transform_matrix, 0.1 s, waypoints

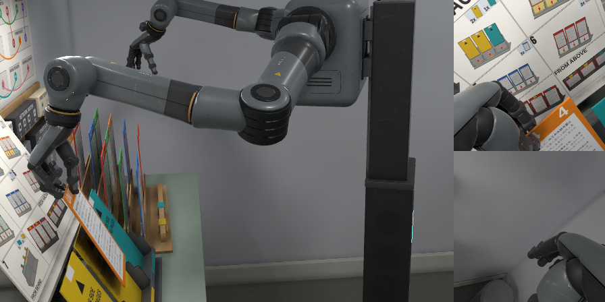R 723 -394 357, 0 0 -100, 91 -42 0, 96, tips 17 -13 122, 29 106 123, 6 107 125, -18 107 121. L 459 557 286, -34 -14 -93, -88 -31 37, 0, tips 17 -40 123, 24 -54 124, 6 -52 125, -14 -43 56. Base. Camera -176 1572 689, 29 -92 -28, -96 -29 -4
right matrix: 0.418 0.908 0.000 0.723 0.908 -0.418 -0.002 -0.394 -0.002 0.001 -1.000 0.357; gripper: 0.096; thumb: 0.017 -0.013 0.122; index: 0.029 0.106 0.123; middle: 0.006 0.107 0.125; ring: -0.018 0.107 0.121
left matrix: 0.342 -0.876 -0.339 0.459 -0.939 -0.314 -0.138 0.557 0.015 0.365 -0.931 0.286; gripper: 0.000; thumb: 0.017 -0.040 0.123; index: 0.024 -0.054 0.124; middle: 0.006 -0.052 0.125; ring: -0.014 -0.043 0.056
base: 0.000 0.000 0.000

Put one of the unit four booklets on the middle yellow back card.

right matrix: 0.418 0.908 0.000 0.723 0.908 -0.418 -0.002 -0.393 -0.001 0.001 -1.000 0.357
left matrix: 0.343 -0.876 -0.339 0.459 -0.939 -0.314 -0.138 0.557 0.014 0.365 -0.931 0.282; thumb: 0.022 -0.072 0.107; index: 0.023 -0.037 0.116; middle: 0.006 -0.035 0.115; ring: -0.013 -0.043 0.056
base: 0.000 0.000 0.001
